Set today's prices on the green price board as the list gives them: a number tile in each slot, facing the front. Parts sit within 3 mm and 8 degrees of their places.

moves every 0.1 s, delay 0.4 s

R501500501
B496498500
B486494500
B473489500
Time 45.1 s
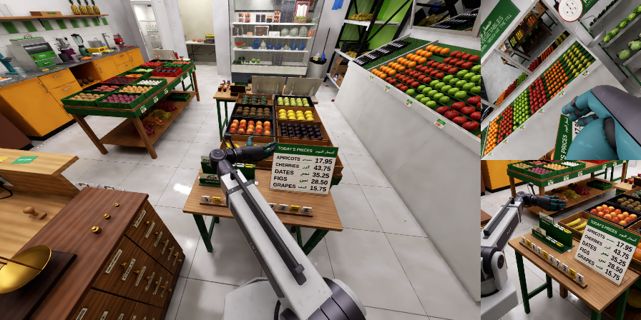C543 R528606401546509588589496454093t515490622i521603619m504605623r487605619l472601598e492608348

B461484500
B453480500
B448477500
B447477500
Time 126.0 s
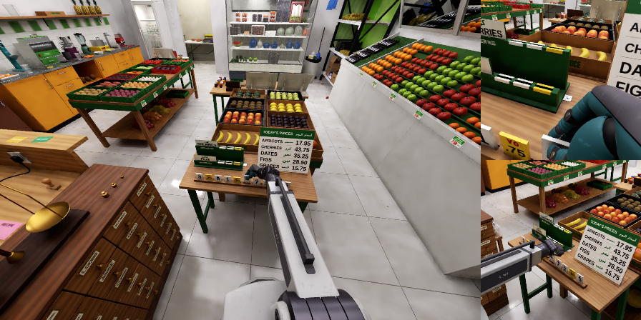C543 R513682418446584507512500599001t515539622i524555621m506555623r492528568l483530559e540638363

R469482538
R467489539
R466492539
R465493539
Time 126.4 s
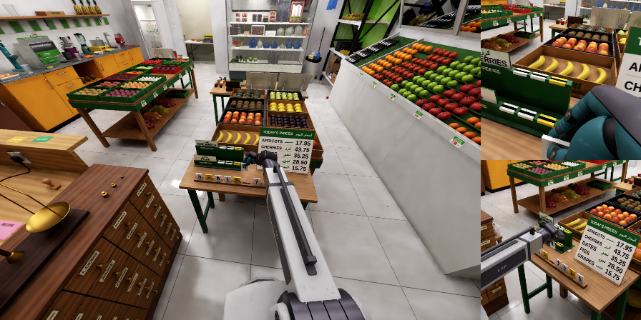C543 R508666425446584506512500599001t515539622i524555621m506555623r492528566l483530558e535623372

R466493539
R467493539
R467494540
R470495540
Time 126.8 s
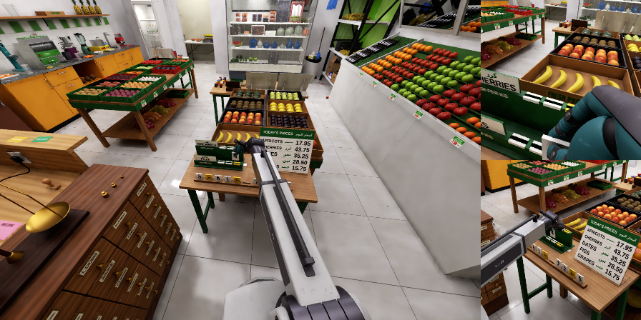C543 R492658444446584506512500599001t515539622i524555621m506555623r492528566l483530558e523618388

R478498539
R488502536
R496504527
R501504517
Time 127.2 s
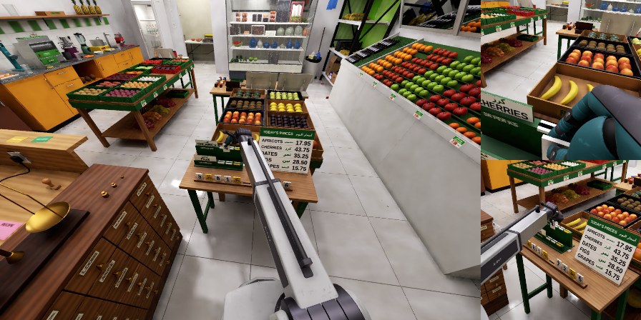C543 R477655461446584506512501599001t515539622i524555621m506555623r492528566l483530558e509615406

R502502508
hold
hold
hold
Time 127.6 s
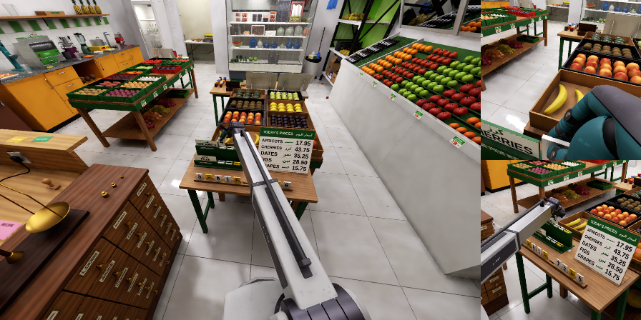C543 R470655475446584506512501599001t515539622i524555621m506555623r492528566l483530558e503616421

hold
R502501500
R503503499501500501500
R503504499
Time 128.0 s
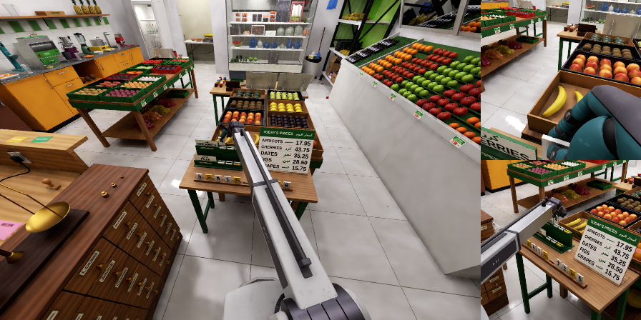C543 R470656478446584507512500599001t515539622i524555621m506555623r492528566l483530558e503616422

R503505499501501501500
R502505500
R502505500
R501505500
